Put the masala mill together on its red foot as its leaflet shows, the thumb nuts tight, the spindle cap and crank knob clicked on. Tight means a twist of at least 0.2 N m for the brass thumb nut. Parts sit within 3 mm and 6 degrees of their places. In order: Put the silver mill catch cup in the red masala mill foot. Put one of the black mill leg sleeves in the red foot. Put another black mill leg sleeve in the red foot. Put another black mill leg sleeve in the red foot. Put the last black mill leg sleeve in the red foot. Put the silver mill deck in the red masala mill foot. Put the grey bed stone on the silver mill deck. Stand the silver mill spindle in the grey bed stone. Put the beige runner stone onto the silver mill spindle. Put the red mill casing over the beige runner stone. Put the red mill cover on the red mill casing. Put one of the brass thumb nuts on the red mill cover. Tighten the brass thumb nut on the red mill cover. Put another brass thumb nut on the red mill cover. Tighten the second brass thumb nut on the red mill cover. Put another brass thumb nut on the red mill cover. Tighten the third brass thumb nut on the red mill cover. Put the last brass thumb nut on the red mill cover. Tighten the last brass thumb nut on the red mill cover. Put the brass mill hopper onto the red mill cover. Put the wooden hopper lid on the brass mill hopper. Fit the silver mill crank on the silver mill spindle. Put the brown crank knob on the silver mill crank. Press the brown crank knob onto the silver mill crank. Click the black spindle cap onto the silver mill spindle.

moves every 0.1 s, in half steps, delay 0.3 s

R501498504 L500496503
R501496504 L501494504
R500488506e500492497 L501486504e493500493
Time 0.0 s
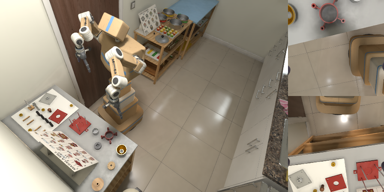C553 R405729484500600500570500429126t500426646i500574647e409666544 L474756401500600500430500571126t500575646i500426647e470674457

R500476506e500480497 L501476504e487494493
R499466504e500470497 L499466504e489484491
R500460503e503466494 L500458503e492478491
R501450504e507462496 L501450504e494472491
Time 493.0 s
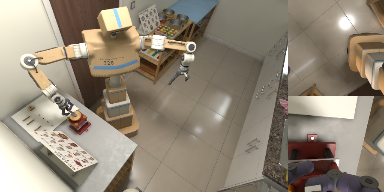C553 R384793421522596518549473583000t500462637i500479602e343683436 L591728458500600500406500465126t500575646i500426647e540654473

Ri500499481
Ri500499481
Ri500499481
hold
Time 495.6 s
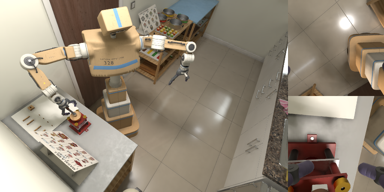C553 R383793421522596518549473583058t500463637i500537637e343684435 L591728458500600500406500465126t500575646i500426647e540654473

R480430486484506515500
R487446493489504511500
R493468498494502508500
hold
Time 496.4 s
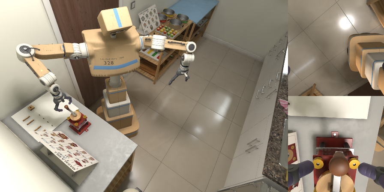C553 R378775415509600501556495583058t500463637i500537637e338675445 L591728458500600500406500465126t500575646i500426647e540654473

R467468507i500488495
R449490508500500500500t500508496i500492498
R426518508e484502529
R411538509t500502500e490494524
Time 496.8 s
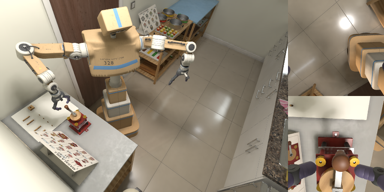C553 R376770415509600500556495583043t500469632i500529632e337674448 L591728458500600500406500465126t500575646i500426647e540654473

R407548510t500496502
R409550510t500502500
R426540508
R445528506
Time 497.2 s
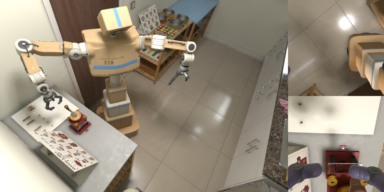C553 R359776416510600501556494583033t500474630i500524631e333674455 L591728458500600500406500465126t500575646i500426647e540653473

R470514507
hold
hold
hold
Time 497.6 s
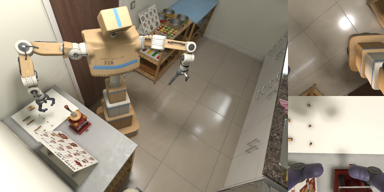C553 R344784417510600501556494583031t500476630i500524630e332675456 L591728458500600500406500465126t500575646i500426647e541653473

R501496501
hold
B498499503
B492495513
B485489527
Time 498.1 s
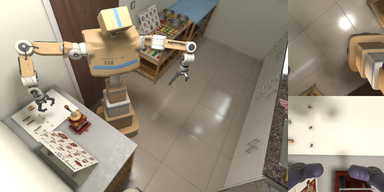C553 R344784417509600501556494583031t500476630i500524630e332675457 L591728458500600500406500465126t500575646i500426647e541653473

B478483541
B471479552
B466475562
B463472568
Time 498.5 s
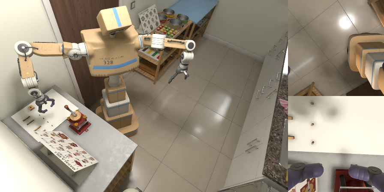C553 R345784414509600501553495585031t500476630i500524630e331675454 L591728466500600500408500461126t500575646i500426647e538653479

B461470572
B462470571
B462471570
B466475562
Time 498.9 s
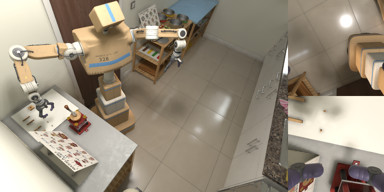C553 R349784404509600502536495593031t500476630i500524630e329675440 L581728500500600500416500445126t500575646i500426647e528653502

B469477555
B476482543
B483488531
B492494515
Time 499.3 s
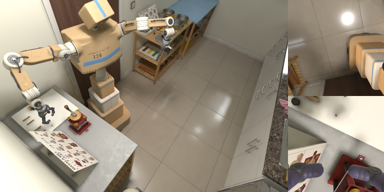C553 R356784393508600504516494598031t500476630i500524630e329676424 L563728535500600500429500429126t500575646i500426647e511653527

hold
hold
hold
hold
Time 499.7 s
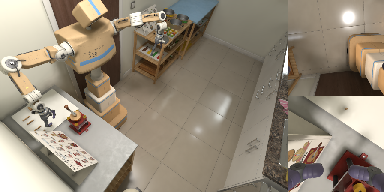C553 R360784389508600505507494600031t500476630i500524630e330676417 L553728550500600500436500423126t500575646i500426647e502654537

hold
hold
hold
R497494503
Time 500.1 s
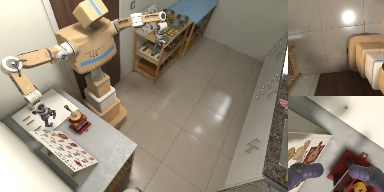C553 R361784389507600505507494600031t500476630i500524630e330676417 L553728549500600500436500423126t500575646i500426647e502653536

R482480496500504500500
R465464487499510501500
R451450481500514503500
R444444477500516503500
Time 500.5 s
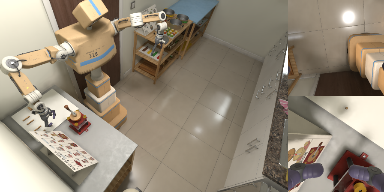C553 R360784389507600505507494600031t500476630i500524630e330675417 L553728549500600500436500423126t500575646i500426647e502653536

R451458478499516501500
R459482484499514501500
R468516487499514504500
R473548490499516504500
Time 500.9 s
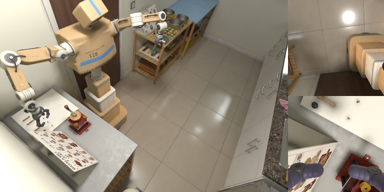C553 R351775384506600504516495599031t500476630i500524630e329668421 L553728549500600500436500423126t500575646i500426647e502653536

R470572490499520504500
R466588488499524504500
R466596488497526506500
R466596488497526506500 L499498504
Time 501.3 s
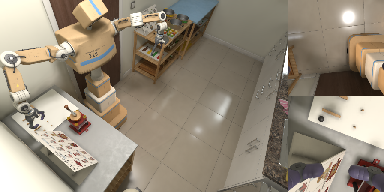C553 R343778380505600503528496596031t500476630i500524630e329671420 L553728549500600500436500423126t500575646i500426647e502653536

R468594487496524504500
R469592485496522504500
R475574491496516504500
R482554496497510503500
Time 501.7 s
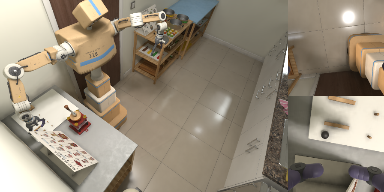C553 R336799377502600502545497589031t500476630i500523630e329688415 L553728549500600500436500423126t500575646i500426647e502653536

R492524500
R499506501499502501500
hold
hold
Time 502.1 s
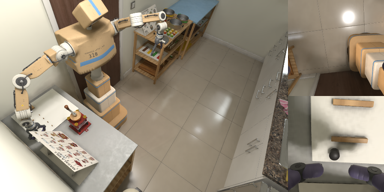C553 R330816374501600500556499583031t500476630i500523630e331706415 L553728549500600500436500423126t500575646i500426647e502653536

R500508506
R500522506
R500534503
R500538503
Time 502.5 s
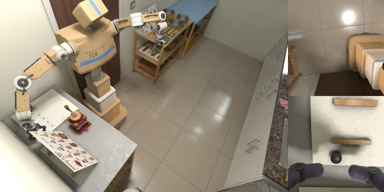C553 R330817374500600500557500582031t500476630i500523630e331708415 L553728549500600500436500423126t500575646i500426647e502653536

R500526503499500501500
hold
hold
hold
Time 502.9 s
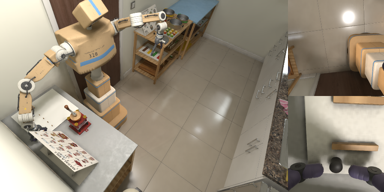C553 R330825374500600500557500582031t500476630i500523630e335716415 L553728549500600500436500423126t500575646i500426647e502653536

hold
Rt500504500i500495500
hold
R501496504t500504500i500495500
Rt500503500i500495500
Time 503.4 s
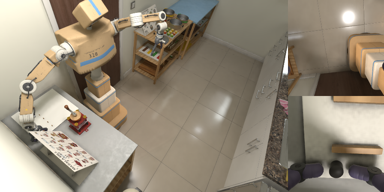C553 R330826374500600500557500582031t500476630i500523630e335718415 L553728549500600500436500423126t500575646i500426647e502653536

Rt500503500i500495500
Rt500503500i500495500
Rt500503500i500495500
Rt500499499i500499499
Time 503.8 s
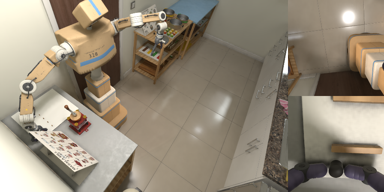C553 R330826374500600500557500582019t500481630i500517630e335717415 L553728549500600500436500423126t500575646i500426647e502653536

Rt500501498i500496498
Rt500504497i500493496
Rt500506497i500491495
hold
Rt500507498i500491496
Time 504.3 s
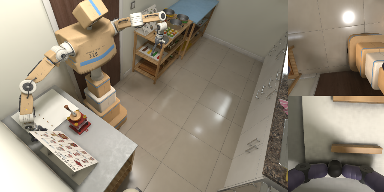C553 R330826374500600500557500582016t500482630i500514630e335717415 L553728549500600500436500423126t500575646i500426647e502653536

hold
hold
Ri500490495
hold
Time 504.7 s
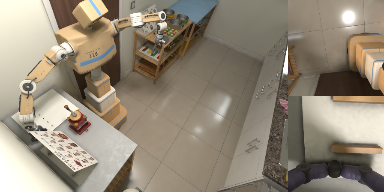C553 R330826374500600500557500582013t500483629i500513630e335717415 L553728549500600500436500423126t500575646i500426647e502653536

hold
hold
R500494506
hold
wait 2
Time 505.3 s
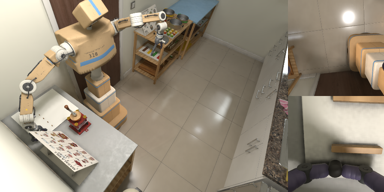C553 R330826374500600500557500582013t500484630i500513630e335717415 L553728549500600500436500423126t500575646i500426647e502653536

R504476504
R511452509
R524430513
R537416520
R545410526500500497500
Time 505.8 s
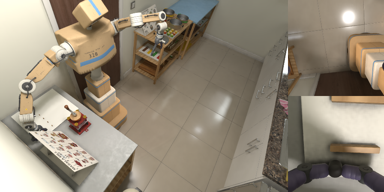C553 R330824374500600500557500582013t500484630i500513630e334715415 L553728549500600500436500423126t500575646i500426647e502653536

R546412527
R548410526
R548414526503500497500
R552420528
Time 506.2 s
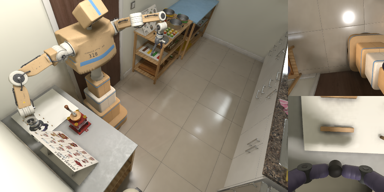C553 R338808377500600499557501582013t500484630i500513630e329695414 L553728549500600500436500423126t500575646i500426647e502653536

R560430530
R572448536
R580462539
R587470541503500497500
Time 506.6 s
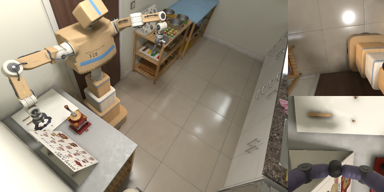C553 R349790383501600499557500582013t500484630i500513630e329679417 L553728549500600500436500423126t500575646i500426647e502653536

R584472541
R563478533
R542484523
R535486519
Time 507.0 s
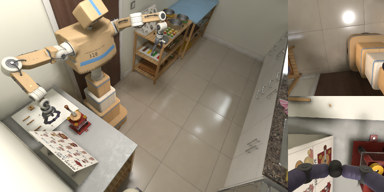C553 R366781390501600500557499582013t500484630i500513630e330678416 L553728549500600500436500423126t500575646i500426647e502653536

R528486517499500499500e510524490
R529486519e531466486
R552480528e558438477
R575476536e577436473
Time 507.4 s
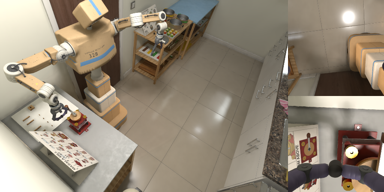C553 R378778396502600500557499582013t500484630i500513630e331687414 L553728549500600500436500423126t500575646i500426647e502653536

R570478535
R555482530
R528490517501500496500
R508498509
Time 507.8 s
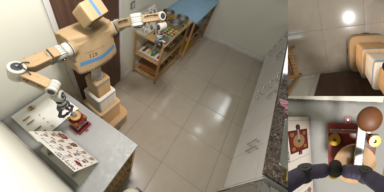C553 R389774400502600499557500582013t500484630i500513630e342677409 L553728549500600500436500423126t500575646i500426647e502653536

hold
hold
R500496500
hold
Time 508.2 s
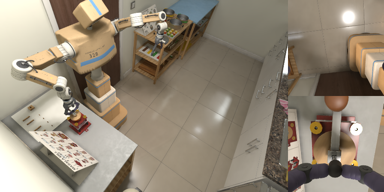C553 R396773404503600500557499582013t500484630i500513630e349672408 L553728549500600500436500423126t500575646i500426647e502653536

hold
R500500503
R500504500
R500506500
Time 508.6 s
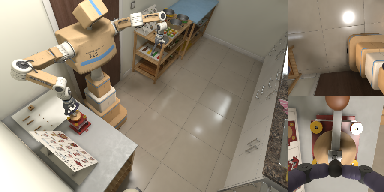C553 R396773404503600500557498582013t500484630i500513630e349672408 L553728549500600500436500423126t500575646i500426647e502653536

R500506503
R500506503
R500506503
R499508504
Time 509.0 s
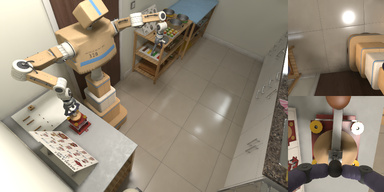C553 R397774404503600500557498582013t500484630i500513630e350673407 L553728549500600500436500423126t500575646i500426647e502653536

R499508504
R500506503
R500506503
R500508503
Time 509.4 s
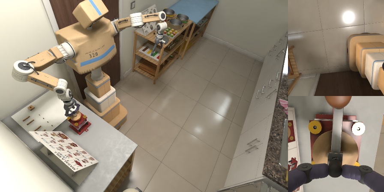C553 R397777404503600500557498582013t500484630i500513630e351674407 L553728549500600500436500423126t500575646i500426647e502653536

R499506504
R499502504
hold
hold
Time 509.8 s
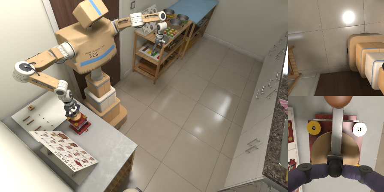C553 R397779404503600500557498582013t500484630i500513630e352675406 L553728549500600500436500423126t500575646i500426647e502653536

R499500501t500508495i500485491
R499502501t500512493i500480487
R500504503t500513493i500479487
Rt500513493
R497504503
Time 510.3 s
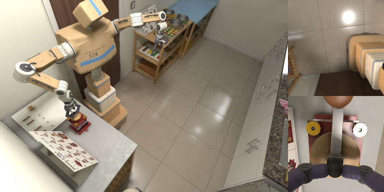C553 R397780404503600500557498582012t500484630i500513630e352675406 L553728549500600500436500423126t500575646i500426647e502653536

hold
R497506503
hold
hold
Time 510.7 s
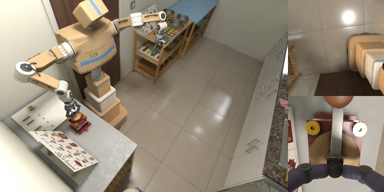C553 R397780404503600500557498582012t500484629i500513630e353675406 L553728550500600500436500423126t500575646i500426647e502653536

R496506501
hold
hold
R499498501
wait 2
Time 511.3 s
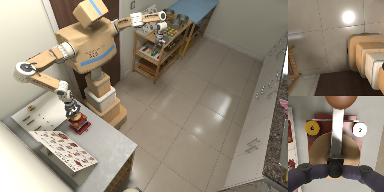C553 R397780404503600500557498582013t500484629i500513629e353675406 L553728550500600500436500423126t500575646i500426647e502653536

hold
R499496504
hold
hold
hold
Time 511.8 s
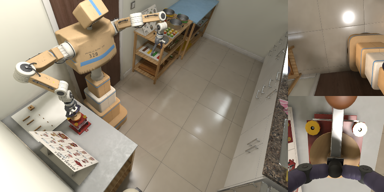C553 R397780404503600500557498582012t500484630i500513630e353675406 L553728549500600500436500423126t500575646i500426647e502653536

hold
Rt500508496i500487493
Rt500501500i500498500
Rt500498500i500502500
Rt500496500i500504500
Rt500492500i500509499
Rt500492500i500509500
Rt500496500i500506500
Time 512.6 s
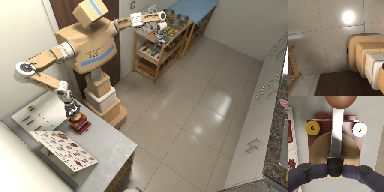C553 R397780404503600500557498582014t500483630i500514631e353675406 L553728549500600500436500423126t500575646i500426647e502653536

Rt500499500
Rt500501500
hold
Rt500501500
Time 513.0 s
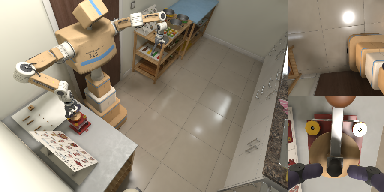C553 R397780404503600500557498582031t500475630i500523630e353675406 L553728549500600500436500423126t500575646i500426647e502653536

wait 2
R497478503t500490501i500511503
R497458503t500487509i500520515
R500442506t500483514
R504436513t500490511
R514442526
